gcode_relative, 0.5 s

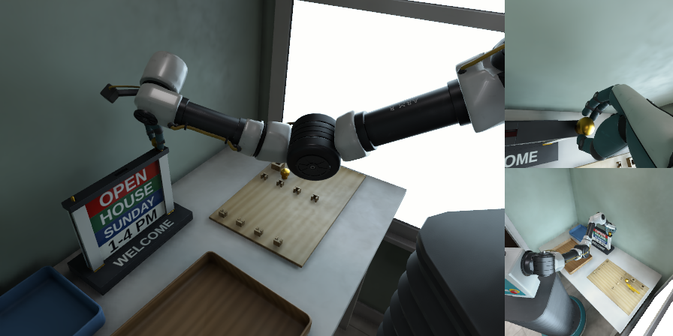R 572 -524 255, -1 0 -100, 33 -94 0, 30, tips 14 24 124, 24 69 125, 6 69 124, -10 41 57, -22 42 51. Base. Camera 438 218 698, -11 -81 -58, -99 11 3

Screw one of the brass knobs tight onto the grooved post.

G91 G1 X-0.8 Y-0.6 Z0.4 A0.3 B-0.1 C56.8 S32.5
M100 (thumb) 0.9 -0.7 1.0
M100 (index) 0.0 1.0 0.0
M100 (middle) 0.0 0.1 1.0
M100 (ring) 0.2 -1.1 5.7
M100 (little) 0.7 -1.8 5.4
